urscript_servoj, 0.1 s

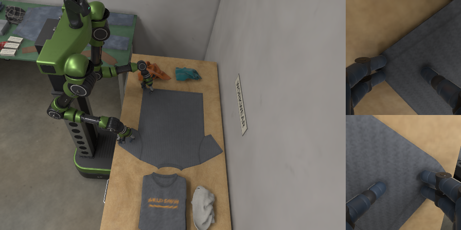R joints 8 -41 128 12 -49 162, 273 -229 818, 0 0 -100, -99 -11 0, 45, tips 0 -32 146, 12 30 147, -12 31 147. L joints 17 -18 115 35 -77 119, 383 250 818, 0 0 -100, 75 -67 0, 45, tips 0 32 145, 12 -31 146, -12 -31 147. Torso joints 663. Base. Camera 467 -1092 2432, 7 57 -82, 99 3 10
servoj([0.1339, -0.7099, 2.2331, 0.2060, -0.8518, 2.8207]) # right
rq_move(163) # right
set_thumb([0.000, -0.032, 0.146]) # right
set_index([0.012, 0.030, 0.147]) # right
set_middle([-0.012, 0.031, 0.147]) # right
servoj([0.2988, -0.3172, 2.0122, 0.6037, -1.3382, 2.0813]) # left
rq_move(164) # left
set_thumb([0.000, 0.032, 0.145]) # left
set_index([0.012, -0.031, 0.146]) # left
set_middle([-0.012, -0.031, 0.147]) # left
set_torso([0.663])
set_base([0.000, 0.000, 0.0000])

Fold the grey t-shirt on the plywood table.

servoj([0.1271, -0.7013, 2.2240, 0.2005, -0.8497, 2.8295]) # right
rq_move(184) # right
set_thumb([0.000, -0.027, 0.146]) # right
set_index([0.012, 0.025, 0.147]) # right
set_middle([-0.012, 0.026, 0.147]) # right
servoj([0.2896, -0.3129, 2.0028, 0.6028, -1.3294, 2.0865]) # left
rq_move(182) # left
set_thumb([0.000, 0.028, 0.145]) # left
set_index([0.012, -0.026, 0.146]) # left
set_middle([-0.012, -0.026, 0.147]) # left
set_base([0.000, 0.000, -0.0002])
